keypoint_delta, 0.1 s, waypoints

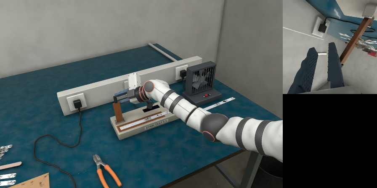R -139 515 736, -87 43 25, 5 58 -81, 28. Camera 637, -4 55 84, 100 7 0

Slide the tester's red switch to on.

R506497479500500501500500501
